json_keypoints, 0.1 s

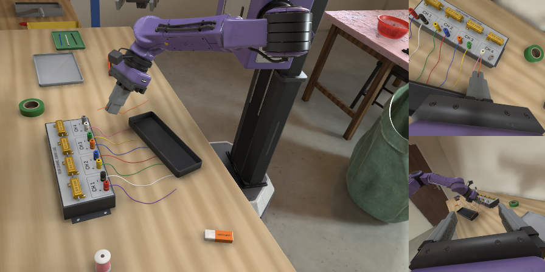R 446 -47 225, 32 94 -7, 93 -33 -15, 94. L 543 300 84, 46 24 -86, 49 -87 2, 1. Camera 605 1040 630, -32 -71 -63, -95 28 16
{"right": {"points": [407.0, -160.2, 233.2, 392.5, -28.1, 233.3, 498.8, -65.6, 216.5]}, "left": {"points": [488.2, 271.6, 187.1, 548.5, 291.1, 84.7, 538.5, 309.1, 84.3]}}

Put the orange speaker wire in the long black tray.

{"right": {"points": [406.7, -159.9, 233.4, 392.2, -27.9, 233.4, 498.5, -65.4, 216.7]}, "left": {"points": [465.6, 281.0, 185.7, 525.2, 312.3, 85.7, 510.2, 329.0, 84.5]}}
